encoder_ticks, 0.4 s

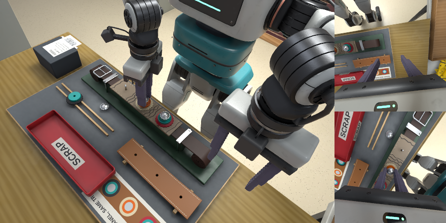R joints 129 3 -125 98 -49 60 141, 401 2 104, 0 0 -100, -94 -33 0, 26. L joints 107 54 -86 93 101 -106 38, 471 310 202, 0 0 -100, 3 100 0, 78. Torso joints 351. Base. Camera 703 304 602, -50 -35 -79, -65 76 7
3519,2083,620,3162,1494,2731,3651,26,3260,2666,1064,3103,3196,841,2485,78,351,0,0,2048

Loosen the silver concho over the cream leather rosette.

3446,2128,706,3164,1388,2803,3156,19,3261,2666,1064,3102,3196,840,2485,78,350,0,0,2048
